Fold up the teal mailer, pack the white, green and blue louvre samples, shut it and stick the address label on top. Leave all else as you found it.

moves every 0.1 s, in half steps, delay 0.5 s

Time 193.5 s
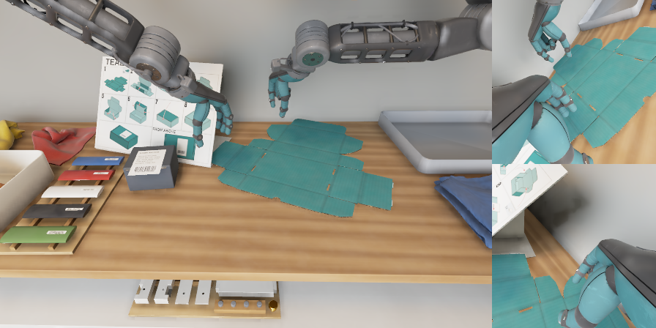C533 R521573436497600508469491595028t515517625i515577626m506544574r490540566e621517400 L478573397500600500433500426069t515495624i521411626m504411625r488410622e391468369

hold
L500500500499500502500
hold
hold
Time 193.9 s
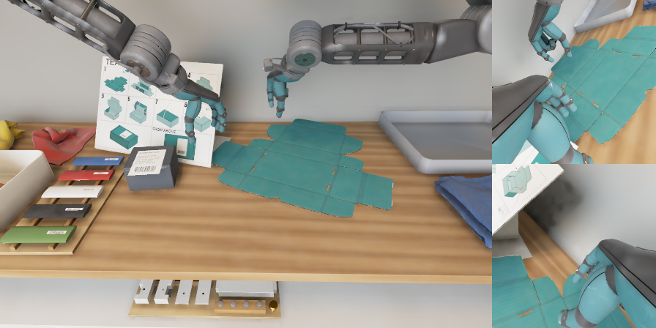C533 R520573436498600508474492596028t515517625i515577626m506544574r490540566e618517396 L476573399500600500430500429069t515495624i521411626m504411625r488410622e387468375

hold
hold
Lt500501500i499499500m500501500
Lt500505500i498494500m500516495r500508499
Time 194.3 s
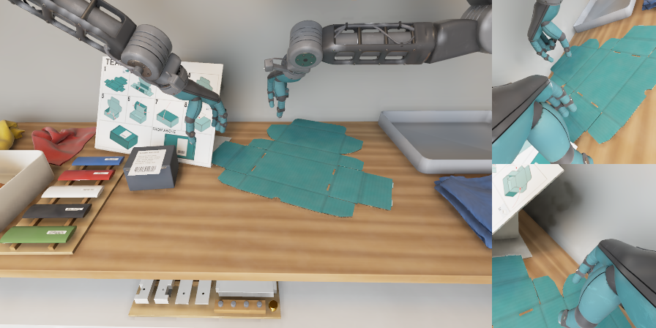C533 R520573436498600508473491596028t515517625i515577626m506544574r490540566e618517396 L476573399500600500430500429069t515495624i521411626m504411625r488410622e387468375

Lt500511500i496489500m500532481r500529490
Lt500514499i495487499m502541459r501546467
Lt500512499i496490498m502528456r502538451
Lr502520460
hold
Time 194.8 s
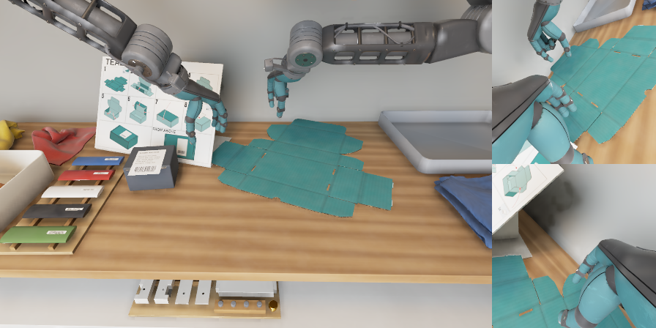C533 R520573436498600508474491596028t515517625i515577626m506544574r490540566e618517396 L476573399500600500430500429069t515496624i520409626m504415625r488412621e387468375

Lm500501497r501501493
Lr500499495
Rt500498500i499502500
Rt500492501i499510501
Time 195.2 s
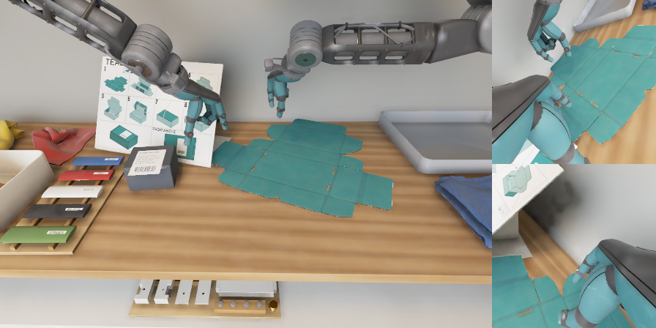C533 R520573436498600508474491596028t515517625i515577626m506544574r490540566e618517396 L476573399500600500430500429071t515512623i515395624m506456578r489460575e387468375

Rt500482501i499520501
Rt501476499i501523498
Rt500479498i501518497
hold
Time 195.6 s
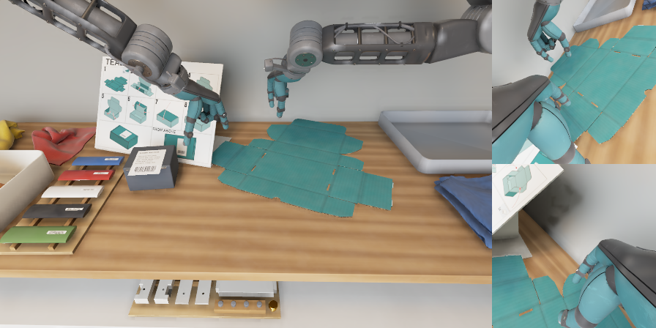C533 R520573436498600508474491596029t515517625i515577626m506544574r490540566e618517396 L476573399500600500430500429072t515512623i515394624m506457575r490460566e387468375

Rt500495499
hold
Rt500501500i500499500
R497508508498500499500t500502501i500499500
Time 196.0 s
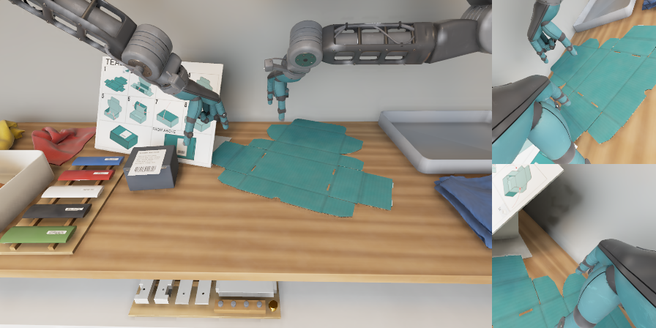C533 R520573436498600508474491596064t515493624i515599626m506544574r490540566e618517396 L476573399500600500430500429072t515512623i515394624m506457575r490460566e387468375

R496520518496502500500t500504501i500499500
R494530529494504499500t500506502i500498501m500500499r500500499
R493534531494504499500t500510502i500495501m500500498r500500498
R493534531494504499500t500506501i500498500m500499500r500500499
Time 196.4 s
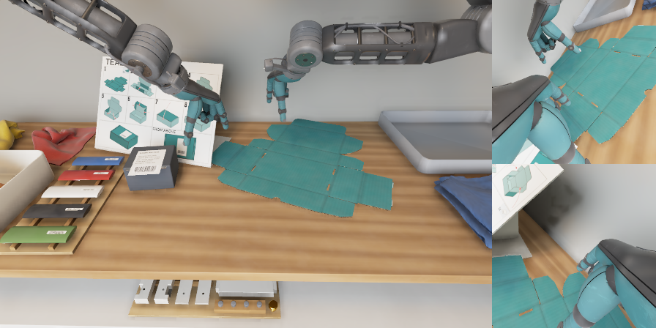C533 R520573436498600508474491596070t515488623i515603625m506544574r490540566e618517396 L476573399500600500430500429072t515512623i515394624m506457575r490460566e387468375

R493536531491504499500t500517502i500485502m500500498r500500498 Lt500498501i500502501
R493534534491504499500t500499499i500501499m500500501r500500501 L498506503500494500500
R492534532494502499500t500507501i500493501m500500499r500501500 L491516506500486500500t501499500i500505501
R493534531494502499500t500495498i500506498m500500502r500500502 L489526507500480500500t500497501i500502501
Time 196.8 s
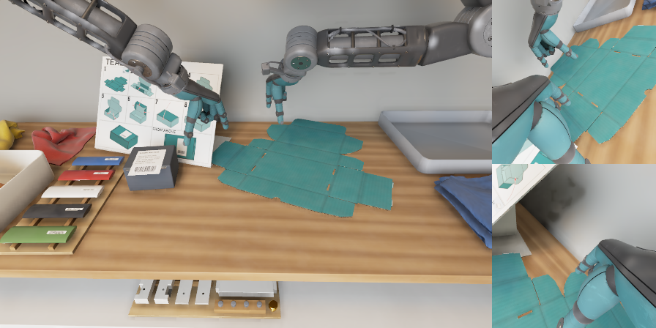C533 R519578441499600505476495597060t515495625i515597626m506544574r490540565e615519398 L476573399500600500430500429072t515512623i515394624m506457575r490460566e387468375

R493534531494504499500i500502499 L489528507500478500500t500486503i500511503m500500498r500500499
R493534531494504499500t500497498i500504498e478508524 L489528510500478500500t500494501i500501500m500500499r500500501
R493534531492504497500t500501499i500499499 L489528510500478500500t500488502i500510502m500500499r500500499
R494536532492504497500t500504498i500497499 L488528511500478500500t500501499i500497499m500500501r500500501
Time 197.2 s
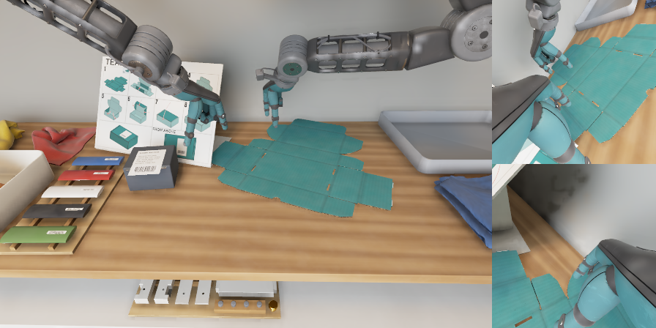C533 R517586448500600499478501598050t515502626i515591627m506544573r490540565e611521402 L475575400500600500433500426069t515511623i515397625m506457575r490460566e388469374

R494534532493504500500t500505496i500495496 L488528511500478500500t500500499i500497498
R493534531493502500500t500505493i500495493 L486528510500478500500i500498497
R492534532494502499500t500504493i500496492 L489526510500478500500t500499499i500501498
R492536528494504499500t500504493i500497493 L489526510502476501500t500497500i500502498
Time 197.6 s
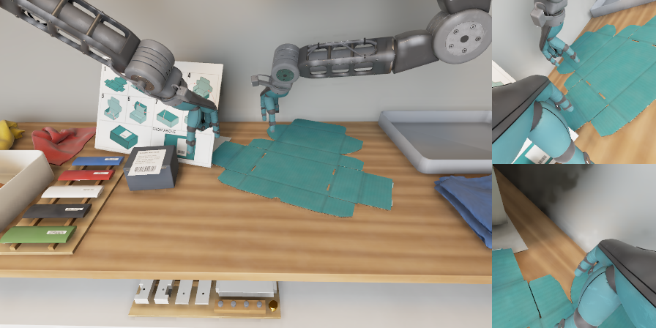C533 R516593454501600494481506598051t515501624i515592625m506544575r490540566e606522406 L473581402500600500446500416054t515501626i515407627m506457573r490460566e391473371

R495538523496504500500t500507498i500494500m500500499r500500499 L489528510502476501500t500496499i500501498
R499536513t500513497i501488498m500500497r500500497 L491528511500478500500t500496497i500504494
R500530504498500499500t499500499i500500498m499500500r499500500 L490528513500478500500t500496495i500504493
R505520496t500496498m500500501r500500501 L487530513500478500500t500495493i500504492
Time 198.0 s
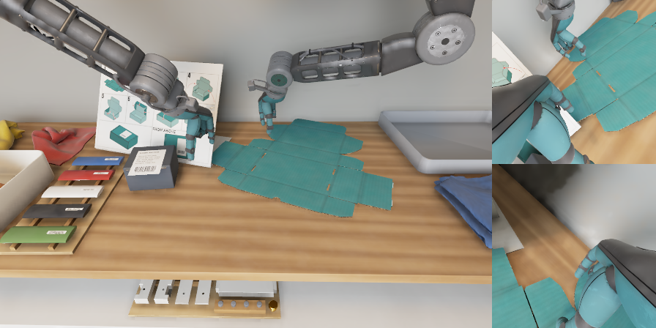C533 R514601460502599489483511598041t515508618i515585619m506544575r490540566e600524411 L470587404500600499460500408052t515500625i515409626m506457574r490460566e394477367

R511512486 L490532513500478500500t500496494i500503494
R518506478t500497500 L492540514500482500500t500495496i500503500
R519502477e522496490 L495550511500488500500t500491498i500508499m500500498r500500498
R522502476e527496491 L496552510t500499498i499500500m500499500r500501500
